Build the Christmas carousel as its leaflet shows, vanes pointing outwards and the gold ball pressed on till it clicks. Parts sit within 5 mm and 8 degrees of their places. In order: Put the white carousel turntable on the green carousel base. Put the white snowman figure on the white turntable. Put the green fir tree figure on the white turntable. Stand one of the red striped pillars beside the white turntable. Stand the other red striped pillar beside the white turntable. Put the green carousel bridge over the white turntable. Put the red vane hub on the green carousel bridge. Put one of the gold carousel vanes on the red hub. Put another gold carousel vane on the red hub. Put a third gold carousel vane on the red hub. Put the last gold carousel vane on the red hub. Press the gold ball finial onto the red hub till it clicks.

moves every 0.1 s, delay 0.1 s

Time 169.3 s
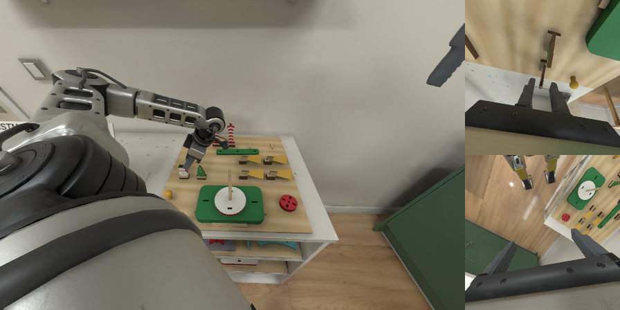C541 R560512278500600500430500572110e581471211 L458604353447585501498500400030e423531333 E546542

L489516500
L493511500
L497505500
L499502500
hold
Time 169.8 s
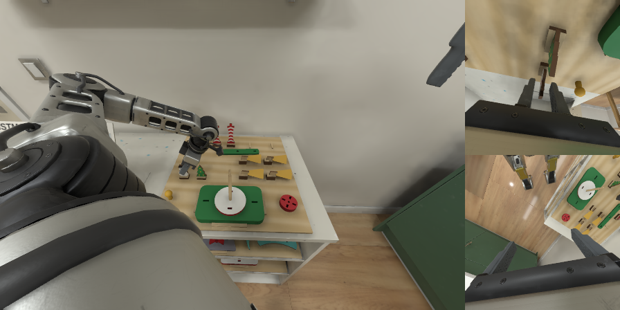C541 R560512278500600500430500572110e582471211 L453611353447585501498500400030e421533331 E546542

L500500500
L500500500501500500470
hold
L500500500
hold
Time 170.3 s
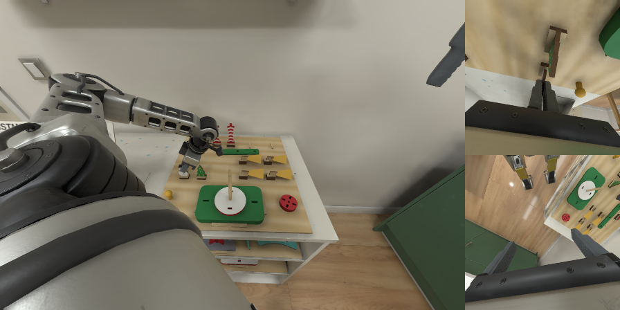C541 R560512278500600500430500572110e582471211 L453611353447585502498501400005e421533331 E546542

L500498500
L500491500
L502482498
L512476485500500499500
L522473471501500498500
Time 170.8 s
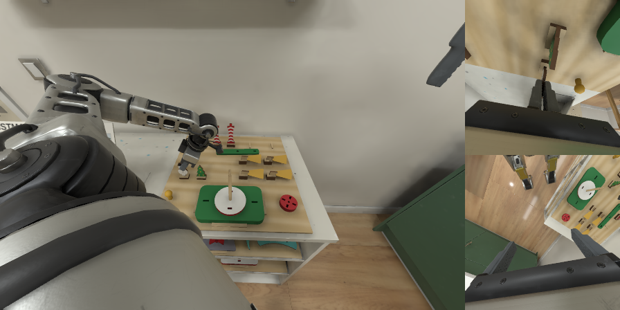C541 R560512278500600500430500572110e582471211 L454607353447585502497501400005e419533330 E546542

L528474463501500497500
L531476461501500496500
L533478460501500496500
L534479459501500497500
L536482459501500499500
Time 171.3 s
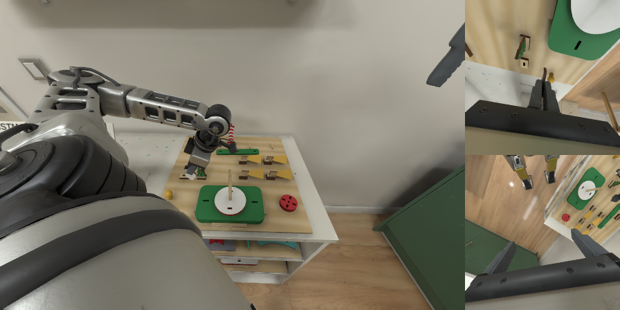C541 R560512278500600500430500572110e582471211 L468594334453588505497504400005e424530333 E546542

L538487461
L541496465499499502500
L543506471498499503500e569492517
L542520482497499504500
L536530492496499504500
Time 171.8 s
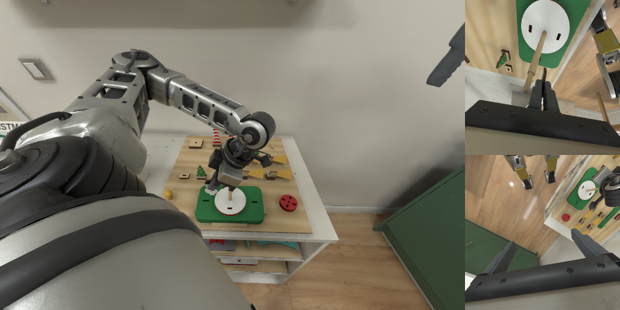C541 R559512278500600500430500572110e581471211 L489589316451587505497504400005e453525345 E546542

L524529498497500503500
L512522501
L505513501
hold
hold
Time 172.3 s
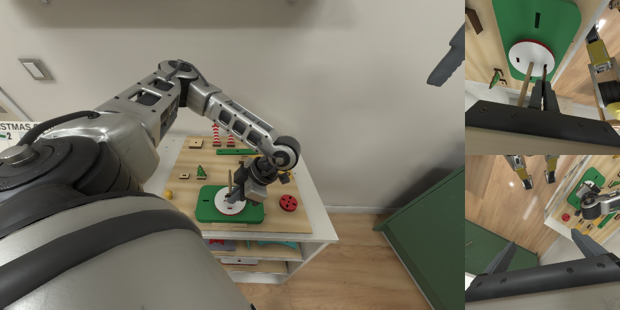C541 R559512278500600500430500572110e581471211 L500601314447585502497500400005e470530346 E546542

hold
L500501500
L500503500499499501500
L500504500
L501505500
L501505499
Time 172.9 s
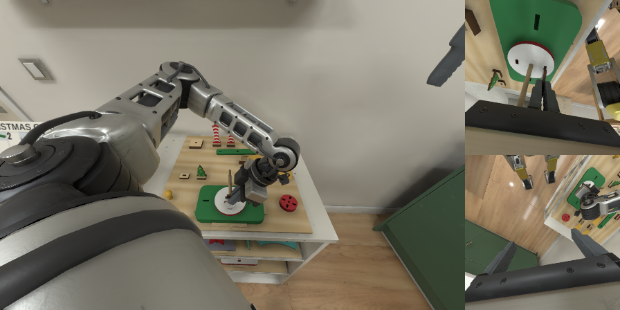C541 R560512278500600500430500572110e582471211 L500602314447585501498500400005e470531346 E546542

L500505499
L500505500
L500505500
L500504500
hold
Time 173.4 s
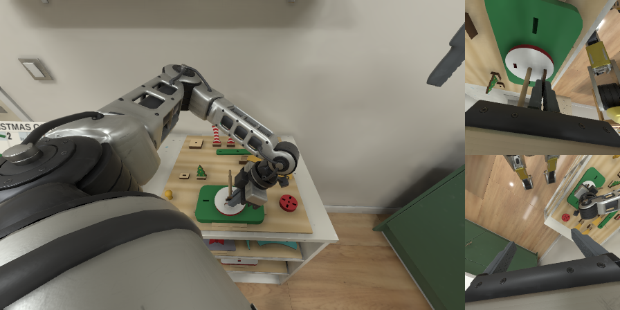C541 R560512278500600500430500572110e582471211 L500605314447585501498500400005e471532346 E546542

hold
L500501500500500500515
hold
hold
hold
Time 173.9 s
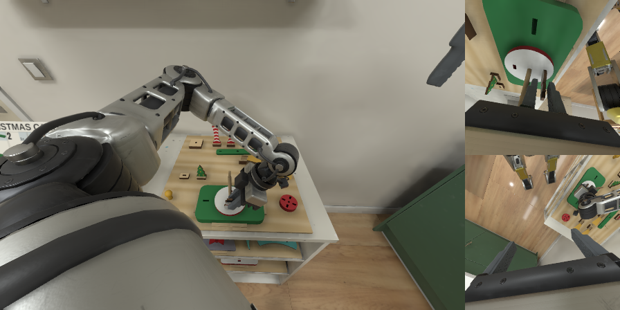C541 R560512278500600500430500572110e582471211 L500605314446584501498500400020e471532346 E546542

L503495500
L508486500
L512480500
L513479500
L512484508
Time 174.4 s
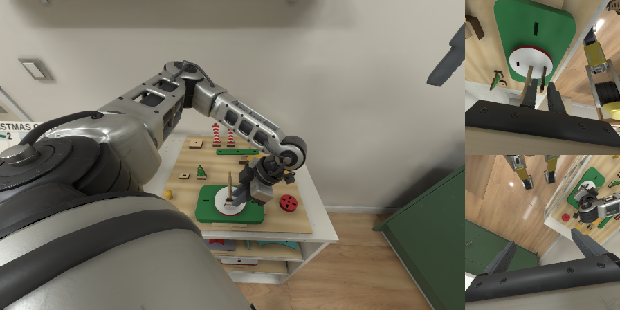C541 R560512278500600500430500572110e581471211 L504599314447585501498500400020e472530346 E546542

L510491521501500500500
L505497534501499499500
L498502541501499499500e484495501
L488505542501499499510
L478506540
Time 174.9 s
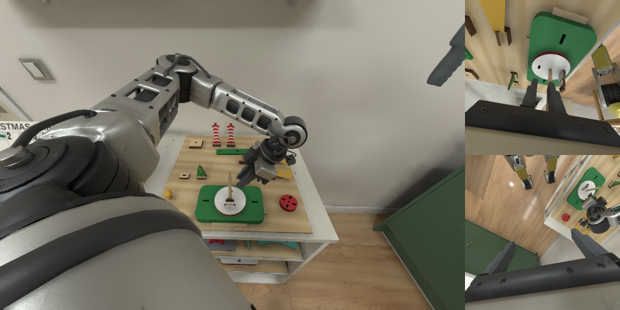C541 R560511278500600500430500572110e582471211 L506596329447585501499501400020e470527346 E546542

L468507537500500500500
L461508533
L459508529500501501500
L459508525
L463508521499501501500
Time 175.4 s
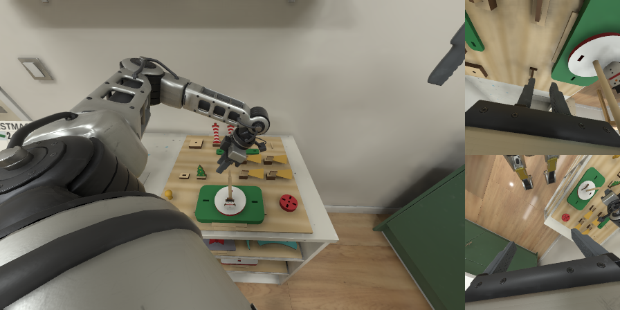C541 R560511278500600500430500572110e582471211 L487600347447585501499500400030e451528344 E546542

L470508515
L480506509
L491503504
hold
hold
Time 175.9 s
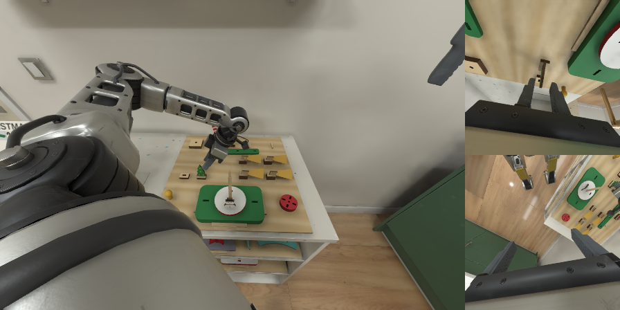C541 R560511278500600500430500572110e582471211 L476603352447585500498499400030e439530341 E546542

L496507500
L491515500501500500500e497500498
L489518501
L490515501
L493511500
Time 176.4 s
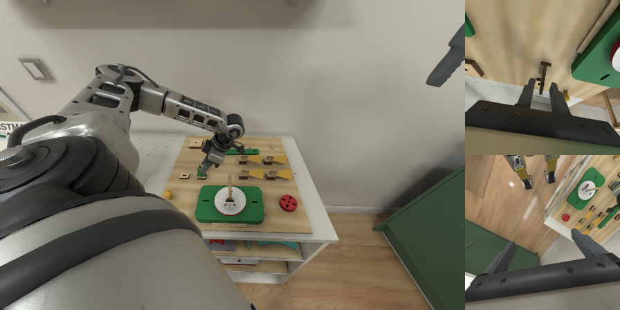C541 R559512278500600500430500572110e582471211 L472609353447585501498500400030e438531341 E546542

L497506500
L499502500
hold
L500500500500500500470
hold
hold
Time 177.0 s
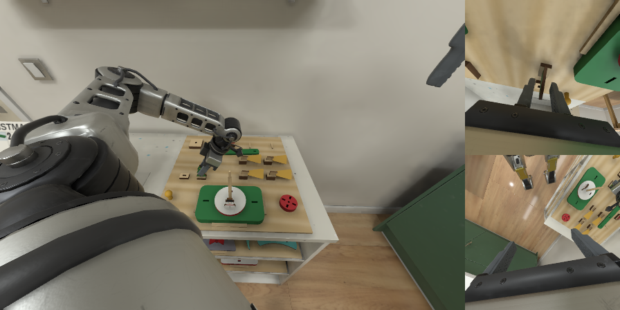C541 R560512278500600500430500572110e582471211 L471611353447585501498500400030e437532340 E546542

L500500500
L500498500
L500491500
L502482499
L514477493499500500500
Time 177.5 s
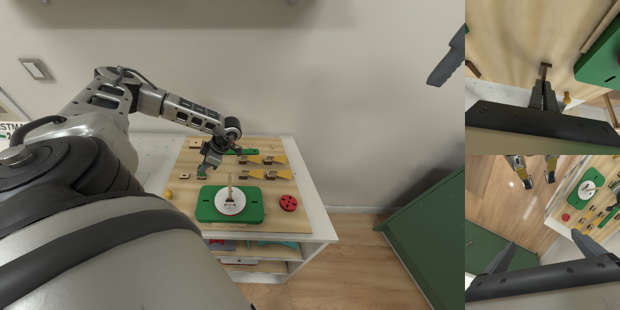C541 R560512278500600500430500572110e582471211 L471610353447585501498500400005e437531340 E546542

L527475485
L537475479498500501500
L542477475498500501500
L542483473e540492509
L539490471e540494507
